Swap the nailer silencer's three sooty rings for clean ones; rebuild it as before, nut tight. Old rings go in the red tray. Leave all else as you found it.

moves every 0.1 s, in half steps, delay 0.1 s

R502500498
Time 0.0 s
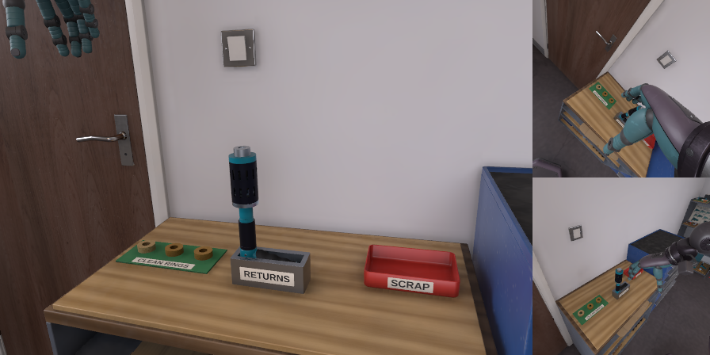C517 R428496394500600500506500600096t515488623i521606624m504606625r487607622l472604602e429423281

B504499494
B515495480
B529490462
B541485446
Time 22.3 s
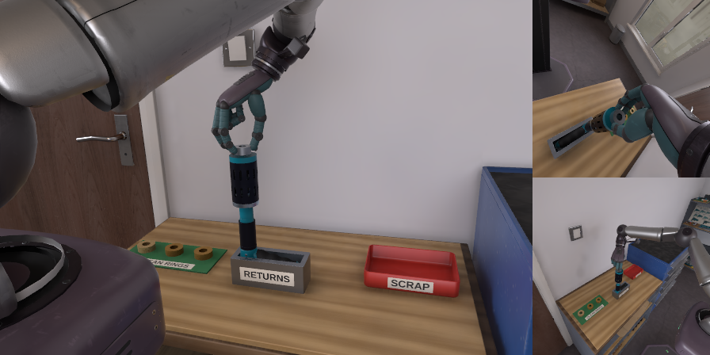C517 R487542443501600502407501464024t515527624i524566625m505565625r490543556l478542551e508476367

R500498496496412500500t499508498i500496499m500496499
R500498496496448500500t501500500i500501500m499500500
Rt500498500i500502500m499502500
Rt500496500i500504500m500504500
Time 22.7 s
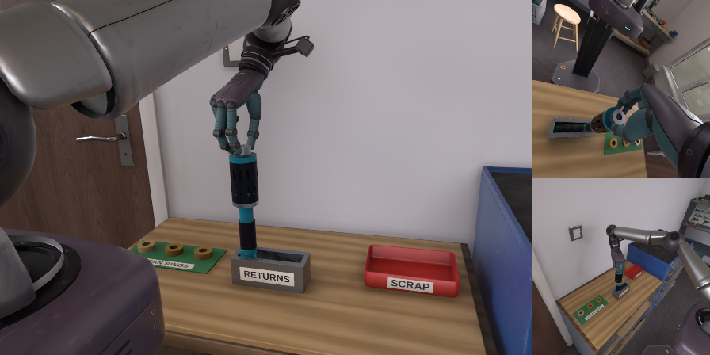C517 R487542443500600500434500425027t516525624i524567625m505567626r490543556l478542551e498481379

Rt499492500i500508500m501510500r500499502l500499501
Rt500494500r500497503l500499504
Rm501505500r500499505l500499503
Rt500499500r500499503l501499505
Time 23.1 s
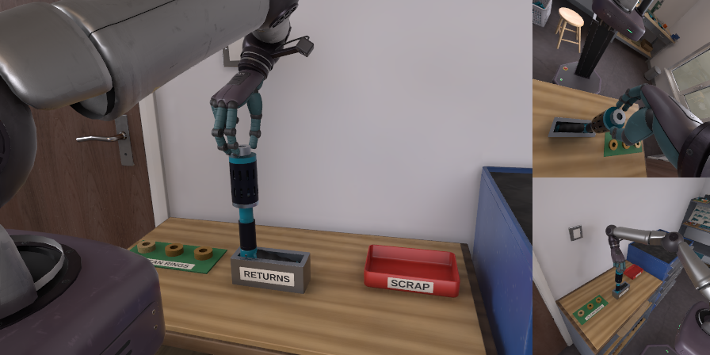C517 R487542443500600500435500424042t515518624i524575625m506576626r490541559l478540554e498481380

Rr500500502
Rr500500502l501499504
Rr500500502l500500502
Rr500500502
Rr500500502l500500501
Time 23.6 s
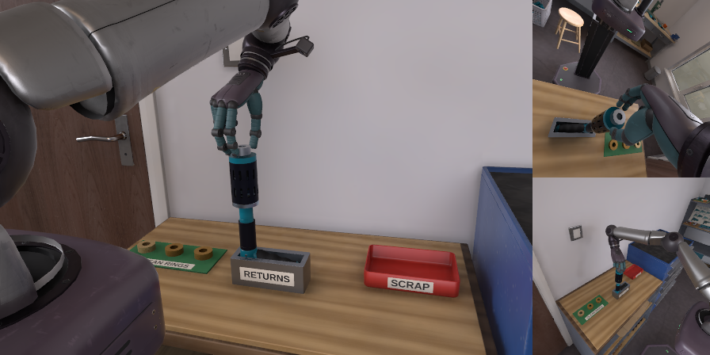C517 R487542443500600500435500424043t515518624i524575625m506576626r490541563l478539559e498481380

Rr500500502
R498498498500504500500r500500502
R498498496500528500500
R498498496502558500500
R501498494502594500500
R501496494502622500500e571460406
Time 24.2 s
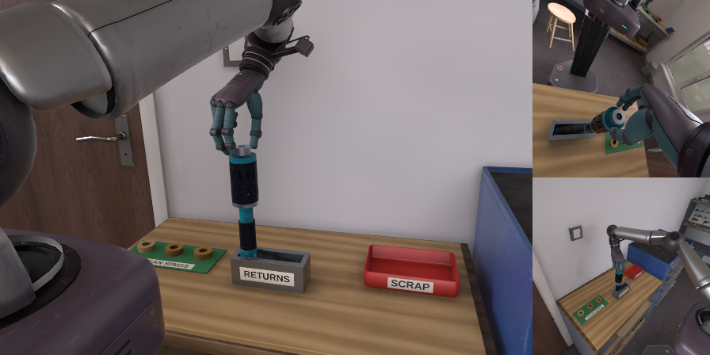C517 R487542443500600500426500433043t515518624i524575625m506576626r490541566l478539560e500480378

R501496494500640500500
R498496496500646502500
R498496496502648502500
R496496498502648502500
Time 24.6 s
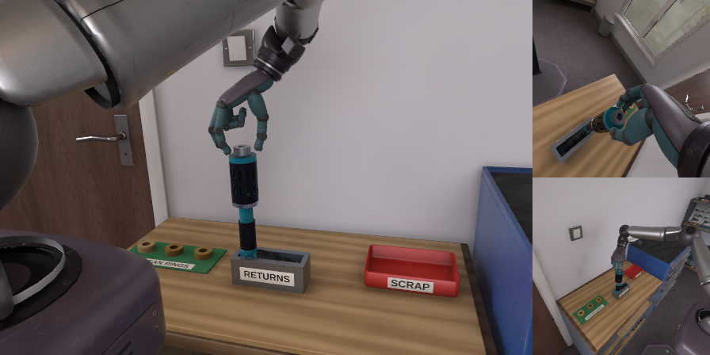C517 R487542443501600500400501498043t515518624i524575625m506576626r490541566l478539560e510472361

R498498496502650500500
R498498498502650500500
R498500498502646500500
R498500498502640500500
